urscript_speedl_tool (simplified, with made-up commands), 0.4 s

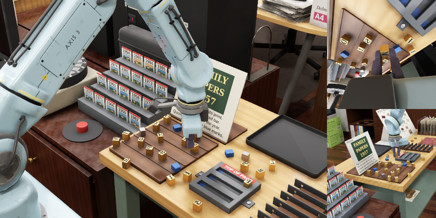R 61 702 996, 0 100 0, 4 0 -100, 16. Base. Camera 769, 0 53 85, 100 1 0

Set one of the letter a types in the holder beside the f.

speedl(in_tool([0.188, 0.145, 0.013, 0.00, 0.00, 1.25]), a=5)
rq_move(219)
set_base([0.000, 0.000, 0.000])
